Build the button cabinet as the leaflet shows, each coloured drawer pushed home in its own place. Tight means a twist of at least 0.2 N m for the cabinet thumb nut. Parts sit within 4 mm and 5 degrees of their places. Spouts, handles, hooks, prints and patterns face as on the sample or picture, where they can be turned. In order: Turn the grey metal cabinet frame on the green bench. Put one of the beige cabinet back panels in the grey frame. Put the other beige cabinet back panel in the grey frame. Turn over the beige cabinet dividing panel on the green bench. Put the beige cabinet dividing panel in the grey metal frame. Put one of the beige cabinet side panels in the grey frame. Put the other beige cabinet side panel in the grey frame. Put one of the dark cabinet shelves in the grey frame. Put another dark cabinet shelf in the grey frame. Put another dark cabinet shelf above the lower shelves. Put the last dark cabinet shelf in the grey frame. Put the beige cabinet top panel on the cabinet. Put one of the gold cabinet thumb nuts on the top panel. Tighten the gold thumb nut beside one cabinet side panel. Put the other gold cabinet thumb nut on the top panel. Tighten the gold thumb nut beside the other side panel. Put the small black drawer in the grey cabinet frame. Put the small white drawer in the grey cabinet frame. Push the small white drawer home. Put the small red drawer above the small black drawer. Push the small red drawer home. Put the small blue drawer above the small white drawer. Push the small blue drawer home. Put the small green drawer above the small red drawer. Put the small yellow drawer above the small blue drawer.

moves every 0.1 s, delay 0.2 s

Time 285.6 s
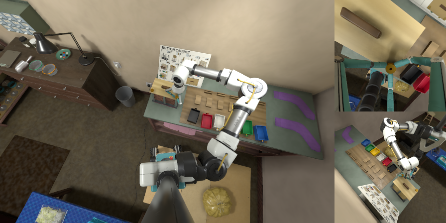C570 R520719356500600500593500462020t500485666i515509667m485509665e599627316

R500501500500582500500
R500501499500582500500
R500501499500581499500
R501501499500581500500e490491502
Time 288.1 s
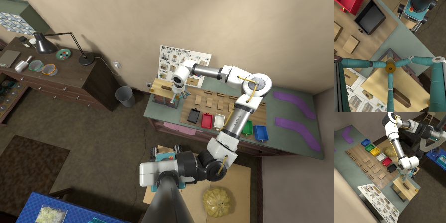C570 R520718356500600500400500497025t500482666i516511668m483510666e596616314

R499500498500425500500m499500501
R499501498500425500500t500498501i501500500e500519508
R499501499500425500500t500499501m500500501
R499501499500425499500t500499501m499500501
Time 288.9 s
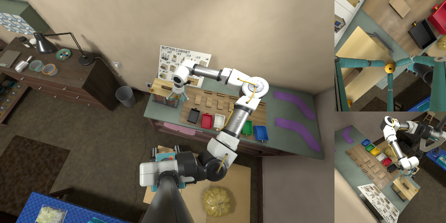C570 R520718356500600500507500400032t500477667i519511667m481511667e599625315

R499500499500425500500
R499500499500424500500
R499500499500424500500
R499501498500424500500e498512505
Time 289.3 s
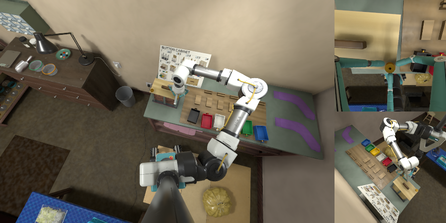C570 R520718356500600500578500438032t500477667i519511667m480511667e599628316

R499500498500425500500
R499500498500425500500
R499500498500425500500
R499501499500424500500e497512505
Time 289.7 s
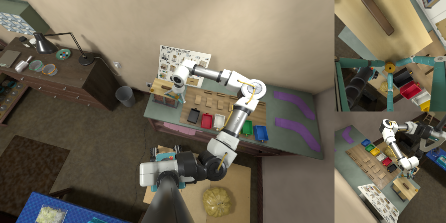C570 R520718356500600500599500516032t500477667i519511667m480511667e600630317

R499501499500424500500
R499500499500424500500
R499500498500424500500
R499500498500424500500e498511504
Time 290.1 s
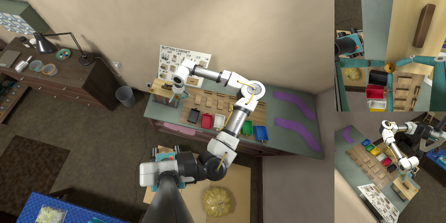C570 R520718356500600500555500583032t500477667i519511667m480511667e601633317

R499501498500425500500
R499500499500427500500
R499500499500436500500e497508504
R499501499500449499500
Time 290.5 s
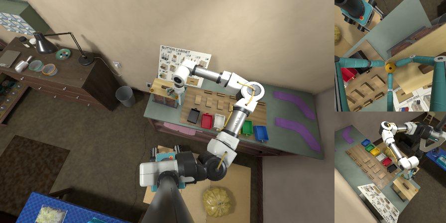C570 R520718356500600500486500599032t500477667i519511667m480511667e602636317

R499500498500468499500
R498500498500483500500
hold
hold
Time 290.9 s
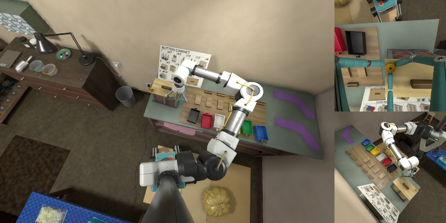C570 R520719356500600500432500573032t500477667i519511667m480511667e601637318

hold
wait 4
R499501498500501499500t500505500i496497500m504498500
R499501498500502499500
R499500498500503500500t500505500i496498500m504498500
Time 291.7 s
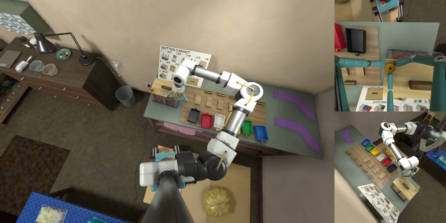C570 R520719356500600500428500569032t500478667i519511667m481511667e602637317

R499500499500503500500t500505500i500500501m504498500
R499500499501503500500t500501499i498499499m502499499
R499500499501505500500t500504497i493496496m506496496
R499500499500513500500t500506496i491495495m507495495
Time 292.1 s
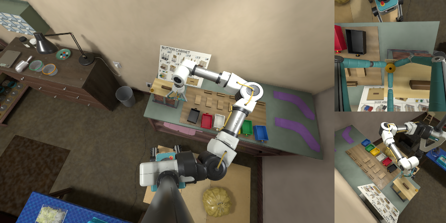C570 R520719356500600500430500571023t500483668i517509668m485510668e601637318

R499500498500525500500
R499500498500542500500
R499500498500558500500
R499500499500568500500
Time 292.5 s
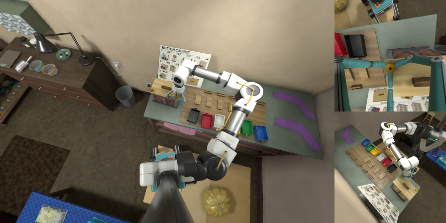C570 R520719356500600500443500582021t500483667i515508667m485509667e602637317

R499500499500573500500e495494502
R499500499500574500500t500507496i491495495m508495496
R499500499500575500500t500508496i490495495m509494496
R499500498500575500500t500509495i489495494m509494495e494494502
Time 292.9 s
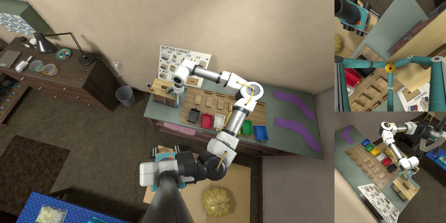C570 R520719356500600500512500599021t500483667i515508667m485509666e601637317

R499500499500576500500
R499500499500576500500
R499500499501576500500m510494495
R499500499501576500500e493496503
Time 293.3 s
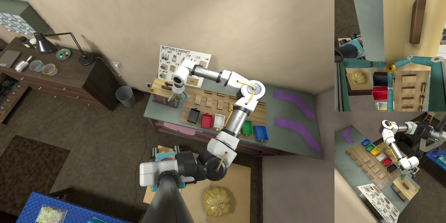C570 R520719356500600500581500559021t500483666i515509667m485509666e601633317

R499500498500576500500
R499500498500575500500
R499500499500575500500e494494502
R500500498500575500500
